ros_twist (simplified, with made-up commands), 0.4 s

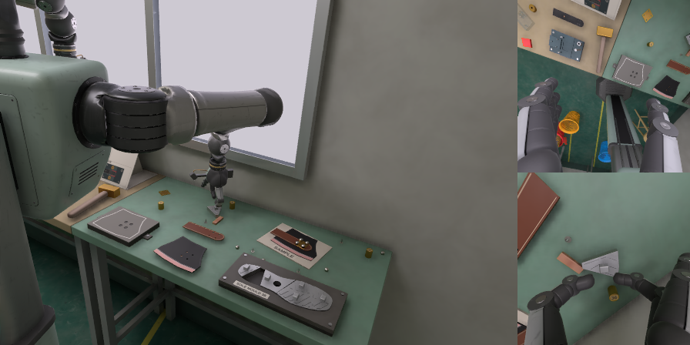R 588 -234 52, 8 5 -100, 84 54 9, 25, tips 0 -22 129, 23 102 130, 0 21 131, -23 102 129. L 446 191 395, 0 0 -100, 0 -100 0, 126, tips 0 76 145, 23 -74 147, 0 -74 147, -23 -74 147. Base. Camera -495 -558 701, 90 14 -42, 19 -98 8

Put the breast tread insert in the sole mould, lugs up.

right_twist: {linear: {x: 0.008, y: -0.003, z: -0.063}, angular: {x: -0.01, y: -0.02, z: -0.02}}
right_gripper: {position: 0.025}
right_thumb: {thumb_x: 0.000, thumb_y: 0.000, thumb_z: 0.000}
right_index: {index_x: 0.000, index_y: 0.000, index_z: 0.000}
right_middle: {middle_x: 0.000, middle_y: 0.000, middle_z: 0.000}
right_ring: {ring_x: 0.000, ring_y: 0.000, ring_z: 0.000}
left_twist: {linear: {x: 0.000, y: 0.000, z: 0.000}, angular: {x: 0.00, y: 0.00, z: 0.00}}
left_gripper: {position: 0.126}
left_thumb: {thumb_x: 0.000, thumb_y: 0.000, thumb_z: 0.000}
left_index: {index_x: 0.000, index_y: 0.000, index_z: 0.000}
left_middle: {middle_x: 0.000, middle_y: 0.000, middle_z: 0.000}
left_ring: {ring_x: 0.000, ring_y: 0.000, ring_z: 0.000}
cmd_vel: {linear: {x: 0.000, y: 0.000}, angular: {z: 0.000}}
